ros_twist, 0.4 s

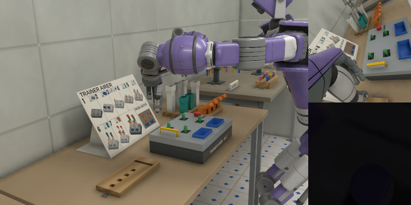R 528 -309 242, 0 0 -100, -26 97 0, 62, tips 15 8 125, 24 85 126, 6 85 126, -10 40 66. L 531 367 243, 0 0 -100, -19 98 0, 20, tips 15 -29 124, 23 -64 126, 6 -64 125, -10 -40 66. Base. Camera 299 1413 563, 22 -94 -27, -98 -22 -4

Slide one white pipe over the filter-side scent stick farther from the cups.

right_twist: {linear: {x: 0.017, y: 0.006, z: -0.008}, angular: {x: 0.00, y: 0.00, z: -0.15}}
right_gripper: {position: 0.056}
right_thumb: {thumb_x: 0.000, thumb_y: 0.010, thumb_z: 0.000}
right_index: {index_x: -0.002, index_y: -0.008, index_z: 0.000}
right_middle: {middle_x: 0.000, middle_y: -0.010, middle_z: 0.000}
right_ring: {ring_x: 0.000, ring_y: 0.000, ring_z: 0.000}
left_twist: {linear: {x: 0.000, y: 0.000, z: 0.000}, angular: {x: 0.00, y: 0.00, z: 0.00}}
left_gripper: {position: 0.020}
left_thumb: {thumb_x: 0.000, thumb_y: 0.000, thumb_z: 0.000}
left_index: {index_x: 0.000, index_y: 0.000, index_z: 0.000}
left_middle: {middle_x: 0.000, middle_y: 0.000, middle_z: 0.000}
left_ring: {ring_x: 0.000, ring_y: 0.000, ring_z: 0.000}
cmd_vel: {linear: {x: 0.000, y: 0.000}, angular: {z: 0.000}}
